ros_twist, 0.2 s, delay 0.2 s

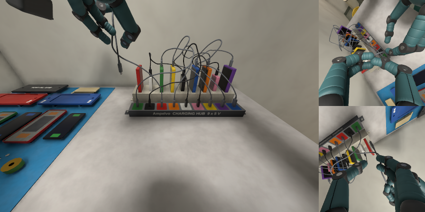R 462 89 256, 77 6 -64, 25 89 38, 20, tips 0 -19 145, 12 18 147, -12 18 146. L 514 96 306, 1 -58 -81, -64 62 -45, 0, tips 0 6 130, 12 -4 131, -12 -3 131. Base. Head 0 33. Camera 197 0 258, 84 0 -54, 0 -100 0

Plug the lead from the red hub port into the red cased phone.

right_twist: {linear: {x: 0.009, y: 0.024, z: -0.059}, angular: {x: 0.00, y: 0.09, z: -0.13}}
right_gripper: {position: 0.032}
right_thumb: {thumb_x: 0.000, thumb_y: -0.031, thumb_z: 0.000}
right_index: {index_x: 0.000, index_y: 0.030, index_z: 0.000}
right_middle: {middle_x: 0.000, middle_y: 0.026, middle_z: 0.000}
left_twist: {linear: {x: 0.000, y: 0.000, z: 0.000}, angular: {x: 0.00, y: 0.00, z: 0.00}}
left_gripper: {position: 0.000}
left_thumb: {thumb_x: 0.000, thumb_y: 0.000, thumb_z: 0.000}
left_index: {index_x: 0.000, index_y: 0.000, index_z: 0.000}
left_middle: {middle_x: 0.000, middle_y: 0.000, middle_z: 0.000}
cmd_vel: {linear: {x: 0.000, y: 0.000}, angular: {z: 0.00}}
head: {pan: 0.00, tilt: 0.00}
